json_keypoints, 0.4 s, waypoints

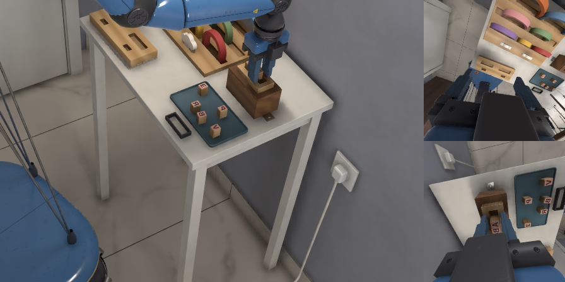R 534 -442 102, 0 0 -100, -97 24 0, 30. L 530 -41 255, 0 0 -100, 0 -100 0, 94. Base. Camera -508 -1109 1243, 53 39 -75, 68 -73 9
{"right": {"points": [533.7, -441.7, 221.5, 558.2, -447.8, 101.6, 510.0, -435.7, 101.4]}, "left": {"points": [530.3, -41.2, 374.8, 530.3, -98.2, 254.8, 530.3, 15.8, 254.9]}, "base": [0.0, 0.0, 0.000]}

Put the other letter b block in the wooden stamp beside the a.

{"right": {"points": [531.6, -441.3, 233.5, 556.4, -447.4, 113.6, 507.6, -435.2, 113.4]}, "left": {"points": [530.4, -41.2, 374.9, 530.4, -98.2, 254.9, 530.4, 15.8, 254.9]}, "base": [0.1, 0.0, 0.000]}
